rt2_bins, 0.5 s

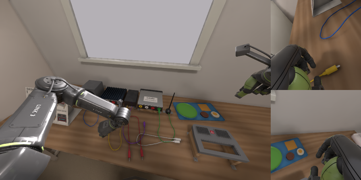R 462 -343 1034, 17 4 -99, 71 -70 9, 10, tips 17 29 107, 17 65 108, 6 43 74, -10 40 66, -22 39 59. L 353 232 737, 15 4 -99, 27 -96 0, 10, tips 18 -29 106, 18 -65 108, 7 -44 74, -10 -40 66, -22 -39 60. Base. Head 11 38. Camera 106 16 1272, 77 15 -61, 19 -98 0

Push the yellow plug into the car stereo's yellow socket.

0 128 128 128 128 128 128 229 128 128 128 128 128 128 128 128 128 128 128 128 128 128 128 146 133 108 128 130 130 228 128 128 128 128 128 128 128 128 128 128 128 128 128 128 128 128 128 128 128 128
